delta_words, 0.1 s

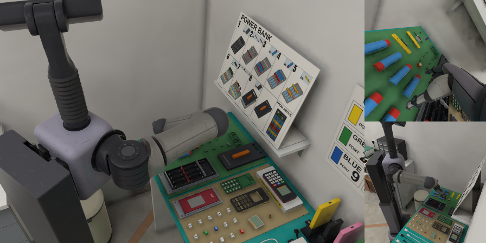R 10 1011 936, 0 100 0, 91 0 41, 54, tips 13 -6 105, 13 84 105, 5 37 62, -8 34 55. Base. Camera 1052, 0 67 74, 100 0 0

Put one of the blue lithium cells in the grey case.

R left 4 down 7 away 5 tipaway 0t500499500i500501500m500500500r500500500 B500500500
